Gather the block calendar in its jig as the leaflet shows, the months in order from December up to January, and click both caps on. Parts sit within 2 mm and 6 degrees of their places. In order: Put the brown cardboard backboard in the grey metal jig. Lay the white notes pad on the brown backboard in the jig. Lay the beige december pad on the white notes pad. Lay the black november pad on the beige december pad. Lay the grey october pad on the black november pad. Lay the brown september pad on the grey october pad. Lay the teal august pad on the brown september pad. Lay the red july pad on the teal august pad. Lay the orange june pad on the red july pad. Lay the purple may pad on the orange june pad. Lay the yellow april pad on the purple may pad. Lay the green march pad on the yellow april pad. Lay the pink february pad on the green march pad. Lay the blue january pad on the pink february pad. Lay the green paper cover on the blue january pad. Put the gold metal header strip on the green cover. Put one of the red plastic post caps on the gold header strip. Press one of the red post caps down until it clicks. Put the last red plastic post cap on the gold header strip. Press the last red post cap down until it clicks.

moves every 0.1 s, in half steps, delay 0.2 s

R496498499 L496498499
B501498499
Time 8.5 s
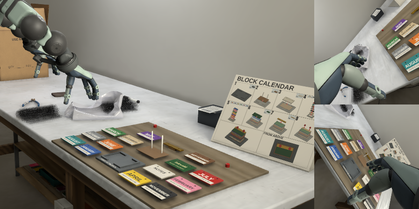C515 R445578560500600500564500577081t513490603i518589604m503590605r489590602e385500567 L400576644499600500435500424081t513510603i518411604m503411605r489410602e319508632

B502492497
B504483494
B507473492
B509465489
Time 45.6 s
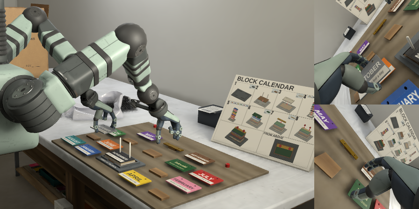C515 R515620593502600500579499561067t512500604i520579605m505579605r492534555e483528524 L458621619501600501420501439054t513494604i520427605m505427605r492465549e394523624

R593516507503498500500 L544486405
R575512505 L536494422
R555508505 L524498443
R528504504 L513498467
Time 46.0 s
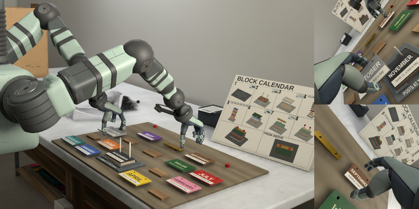C515 R538624595501600500579499561067t512500604i520579605m505579605r492534555e488539525 L468616596499600501420500439054t513494604i520427605m505427605r492465549e409519608

hold
R497498500
hold
hold
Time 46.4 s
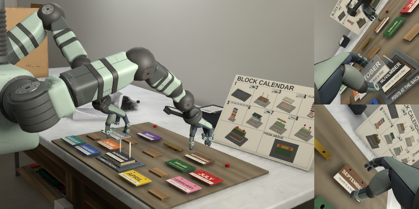C515 R544626596501600501579499561067t512500604i520579605m505579605r492534555e490544526 L471616590499600501420500439054t513494604i520427605m505427605r492465549e414519602

hold
L497500500
R496498499 L496500502
hold
R497498500
hold
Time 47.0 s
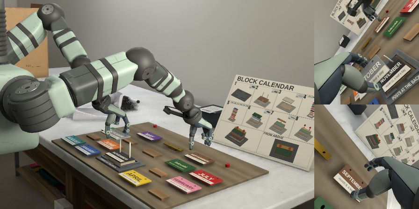C515 R544626596501600501579499561067t512500604i520579605m505579605r492534555e490544526 L471616591500600501420500439054t513494604i520427605m505427605r492465549e414519602

hold
L510500485503500500500
L521502470
L524504466
L518506474502500501500
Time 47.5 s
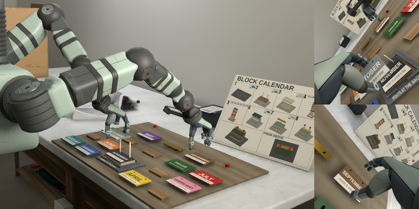C515 R543626596501600501579499561067t512500604i520579605m505579605r492534555e490544527 L472616590500600502420501439054t513494604i520427605m505427605r492465549e415519601

L508508486
L501510496
L497512500
L497514500
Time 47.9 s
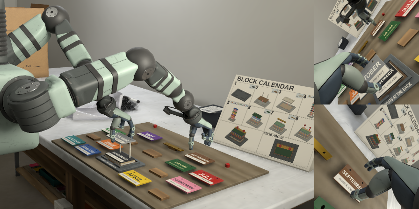C515 R544626596501600501579499561067t512500604i520579605m505579605r492534555e490544527 L476618585499600503420501440054t513494604i520427605m505427605r492465549e419521596

L498520499
L498528499
L497538500
L497546500
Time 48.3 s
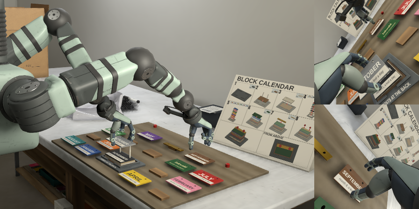C515 R543626596501600501579498561067t512500604i520579605m505579605r492534555e490544527 L476621585499600503420501439054t513494604i520427605m505427605r492465549e421523595

L500542500
L497534500t500495500i500502500m500503500
L494520501t500498500i500501500m500501500e509522507
L494510501t500501500i500499500m500499500
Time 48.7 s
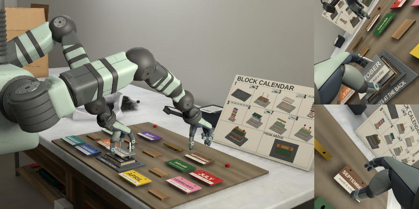C515 R544626596501600501579499561067t512500604i520579605m505579605r492534555e490544527 L476630585499600503420501440054t513494604i520427605m505427606r492465549e425529595

hold
L496500499t500501500i500499500m500499500
Lt500501500i500498500m500499500
Lt500503500i500497500m500497500
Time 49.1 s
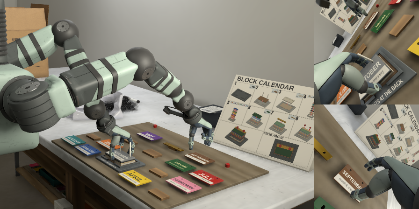C515 R543626596501600501579499561067t512500604i520579605m505579605r492534555e490544527 L476633585499600503420501440057t513496604i520426605m506426606r492465549e427532595

Lt500505500i500495500m500495500r500501502
Lt500504500i500497500m500496500r500501504
L497494500r500501505
L497470500r500500504
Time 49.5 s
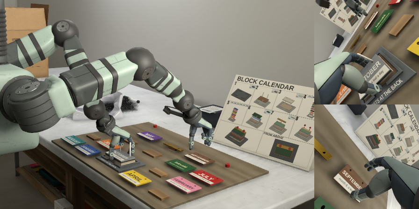C515 R544626596501600501579498561067t512500604i520579605m505579605r492534555e490544527 L475633585499600503420501440064t513499604i520422605m506422606r492466550e427532595

L496440502r500500503
L487418507
L472414519
L450442545498500499500
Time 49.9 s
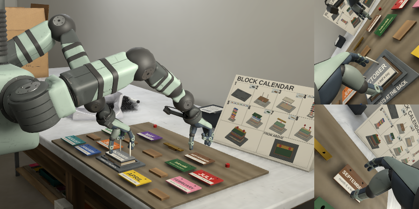C515 R544626596501600501579499561067t512500604i520579605m505579605r492534555e490544527 L475625585499600503420501439066t513500604i520422605m506421606r492466555e424527596

L428478566
L418504576e434498581
L417514577
L417522577498500499500
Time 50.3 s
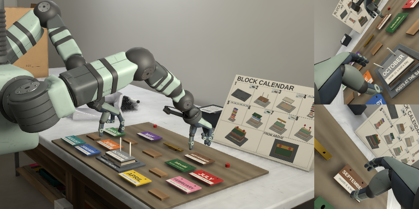C515 R543625596501600501579498561067t512500604i520579605m505579605r492534555e490544527 L464616596500600502420501440066t513500604i520422605m506421606r492466555e411517604

R497498498 L419522574
L418522573
L421522572
L421522572
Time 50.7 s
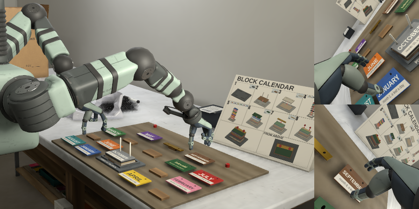C515 R543626596501600501579499561067t512500604i520579605m505579605r492534555e490544527 L447620612500600501420501440066t513500604i520422605m506421606r492466555e394520621

L423522569498498499500e356566560
L438518553
R498502499 L455512538
R498524499500502500500 L477506520
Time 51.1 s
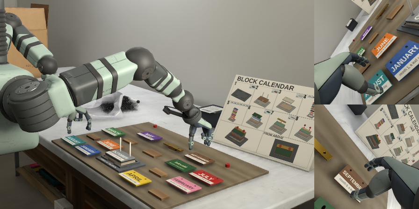C515 R543626596501600501579499561067t512500604i520579605m505579605r492534555e490544527 L433624626501600501421501439066t513500604i520422605m506421606r492466555e368530635

R497550498
R498554499503502500500
R501542498t501502500i500498500m500498500 L501498498
R498524499t501506500i500495500m500495500
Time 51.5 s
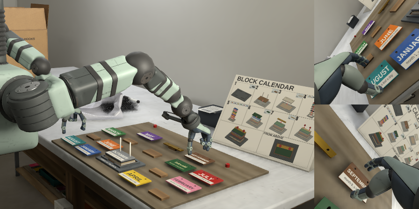C515 R543632597501600500580499561067t512500604i520579605m505579605r492534555e490547528 L427626631501600501421501439066t513500604i520422605m506421606r492466555e356536637

R497512498i500495500
Rt500506500i500495500m500495500
Rt500505500i500495500m500495500
Rt500501500i500495500m500495500
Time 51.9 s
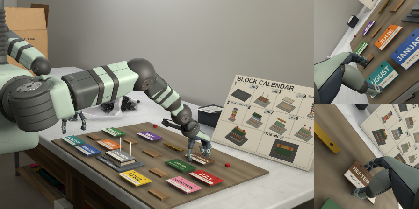C515 R543637597502600502580498560059t513504604i520575605m505575605r492534555e490552529 L427626631501600501421501439066t513500604i520422605m506421606r492466555e356536637

Rt500504500i500499500m500499499
Rt500508500i499498500m500498499r500500498
Rt500509500
R498498496t500509500i499497500m500497500r500500497 L498498496
Ri500496500 L499498494
Rr500500498
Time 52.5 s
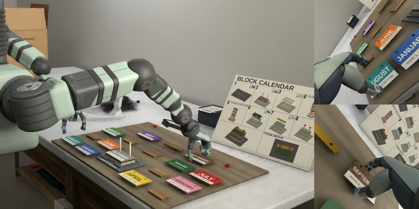C515 R543637597502600502580498560055t513506604i520573605m505573605r492534554e490552529 L427626631501600501421501439066t513500604i520422605m506421606r492466555e356536637

R500498497m500496500r500500498
hold
hold
R495476496t501507500r500501498
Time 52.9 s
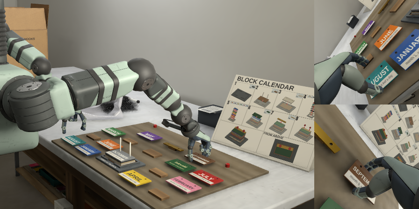C515 R543637597502600502580498560054t512506604i520573605m505573605r492534551e490552529 L427626631501600501421501439066t513500604i520422605m506421606r492466555e356536637

R488456493
R461446488500500500500
R431452481
R413458478
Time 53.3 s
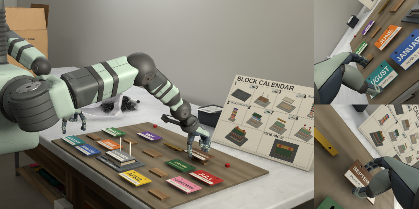C515 R542633596502600502580498560055t513506604i520573605m506573605r492535549e490548528 L427626631501600501421501439066t513500604i520422605m506421606r492466555e356536637

R404466476
R404470476
R404470476e482456484
R404470476499498502500e480458487
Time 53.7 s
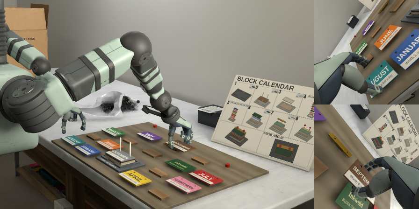C515 R523623592502600502580497560054t513506604i520573605m506573605r492535549e487533523 L427626631501600501421501439066t513500604i520422605m506421606r492466555e356536637

R406472474
R404476476
R400482475
R402488476
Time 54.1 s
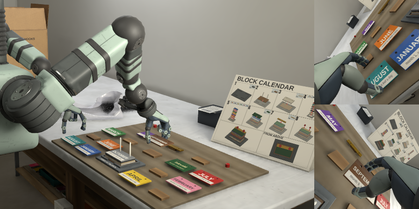C515 R503617587501600502579498561054t513506604i520573605m506573605r492535549e482523520 L427626631501600501421501439066t513500604i520422605m506421606r492466555e356536637

R407494476
R428498482
R447500487
R473500492
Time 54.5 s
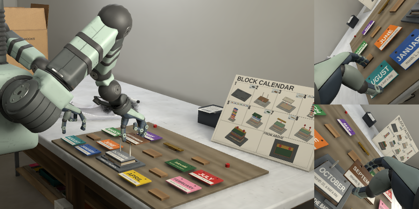C515 R483615583501600502579498561054t513506604i520573605m506573605r492535549e474517522 L427626631501600501421501439066t513500604i520422605m506421606r492466555e356536637

R491500495
hold
hold
hold
hold
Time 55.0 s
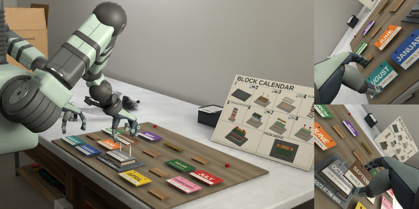C515 R478615582501600502579498561054t513506604i520573605m506573605r492535549e470515524 L427626631501600501421501439066t513500604i520422605m506421606r492466555e356536637

R488500516498502499500 L500522500500502500500
R477502533497502495500 L500546500
R472506536 L498552503500502500500
R477508526 L497542500t500497500i500502500m500501500
R490508510 L500524497t500494500i500505500m500505500
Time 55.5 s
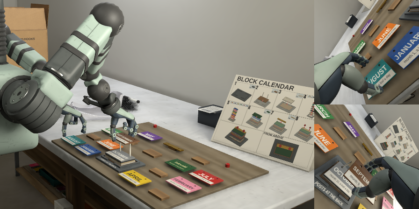C515 R476616585502600500579498561054t513506604i520573605m506573605r492535549e467516528 L427631631501600501420501439067t513500604i520422605m506421606r492466555e357539639

R498510499 L502512494
R501512496 Lt499494500i500505500m500505500
R500514497e509516507 Lt499495500i500505500m500505500
R498520499 Lt500499500i499500500m500505500
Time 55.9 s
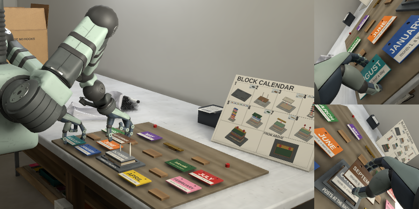C515 R473618589503600500579498561054t513506604i520573605m506573605r492535549e465518533 L427637631501600501420501440058t513496604i520426605m506425606r492466555e359543641

R498526499 Lt500497500i500501500m500501499
R500534497 Lt501492500i500503500m500502499r500500499
R500540497 Lr500500497
R500538497 Lt500492500m500503500
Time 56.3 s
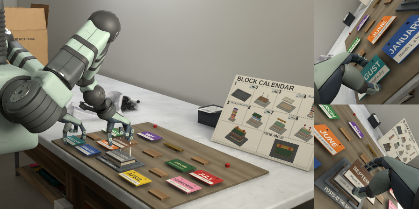C515 R473621589503600500579498561054t513506604i520573605m506573605r492535549e466521535 L427637631501600501420501440056t513496604i520427605m506428606r492466555e359543641

R500532497t499506500i500497500m500497500 Li499504500
R497520498t500502500i500499500m500499500 Lr500500498
R496510499t500499500i500501500m500501500 Lr500500498
hold
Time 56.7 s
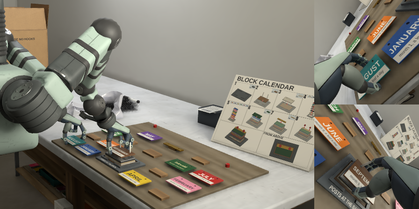C515 R473630589503600500579498561055t513506604i520573605m506573605r492535549e466527539 L427637631501600501420501440055t513494604i520427605m506427605r492466552e359543641

Rt500499500i500501500m500501500
Rt500499500i500501500m500501500 Lt501493500i500504500r500499498
Rt500497500i500503500m500503500
Rt500495500i500505500m500505500r500499502
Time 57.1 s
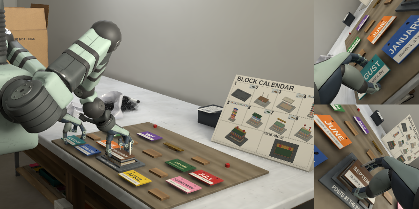C515 R472632589503600500579498561057t513505604i520574605m506574605r492535549e466528540 L427637631501600501420501440055t513494604i520427605m506427605r492466551e359543641

Ri500504500m500504500r500499504
Ri500502500m500502500r500499505
R500492497t500499500r500500504 L500494497
R500468497 L502472494
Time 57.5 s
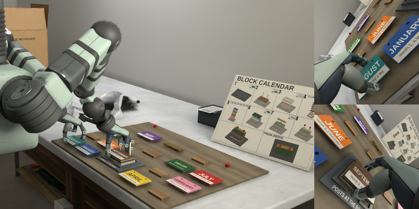C515 R472632589503600500579498561064t513501604i520578605m506578605r492534550e466528540 L427637631501600501420501440055t513494604i520427605m506427605r492465549e359543641

R502440494r500500502 L511452486
R515420487 L533446465
R536420480 L556450445e611434468
R566450468 L573458433e630434454
